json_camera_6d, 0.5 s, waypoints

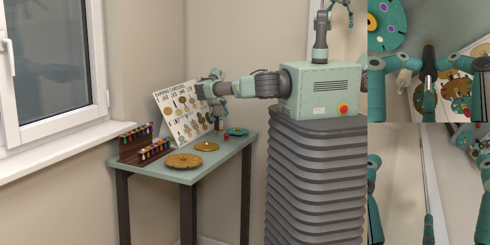R 650 -452 1926, -9 76 64, -84 -40 36, 142, tips 0 -82 147, 71 41 147, -71 41 147. L 175 -12 2363, 2 96 28, -61 23 -76, 21, tips 0 18 131, 16 -9 131, -16 -9 131. Base. Camera 729, -2 -96 -28
{"right": {"position": [0.650, -0.452, 1.926], "rotation": [-0.533, 0.511, -0.675, -0.842, -0.403, 0.359], "gripper": 0.142, "thumb": [0.000, -0.082, 0.147], "index": [0.071, 0.041, 0.147], "middle": [-0.071, 0.041, 0.147]}, "left": {"position": [0.175, -0.012, 2.363], "rotation": [0.794, 0.156, -0.588, -0.608, 0.230, -0.760], "gripper": 0.021, "thumb": [0.000, 0.018, 0.131], "index": [0.016, -0.009, 0.131], "middle": [-0.016, -0.009, 0.131]}, "base": [0.000, 0.000, 0.000]}

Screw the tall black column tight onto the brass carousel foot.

{"right": {"position": [0.650, -0.452, 1.926], "rotation": [-0.533, 0.510, -0.675, -0.842, -0.403, 0.359], "gripper": 0.142, "thumb": [0.000, -0.082, 0.147], "index": [0.071, 0.041, 0.147], "middle": [-0.071, 0.041, 0.147]}, "left": {"position": [0.142, -0.024, 2.249], "rotation": [0.968, 0.056, -0.243, -0.249, 0.274, -0.929], "gripper": 0.006, "thumb": [0.000, 0.007, 0.124], "index": [0.002, 0.001, 0.120], "middle": [-0.002, -0.002, 0.121]}, "base": [0.000, 0.000, 0.000]}
